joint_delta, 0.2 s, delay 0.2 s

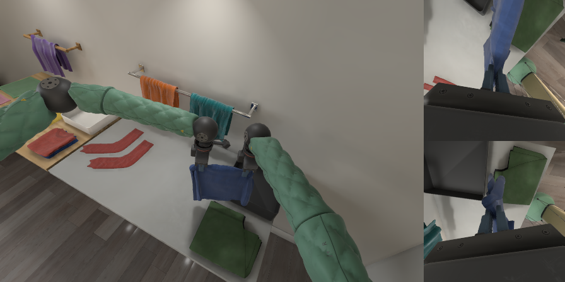R joints 118 52 -123 93 -74 79 104, 834 -400 360, 0 0 -100, -93 -37 0, 10. L joints 102 4 -98 82 -78 85 8, 768 -235 359, 0 1 -100, -93 -37 0, 6. Torso joints 739. Base. Camera 312 -444 1011, 66 26 -70, 44 -89 9

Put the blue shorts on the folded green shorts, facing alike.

R489537498479481501560496 L477437502398485503356499 B500500500
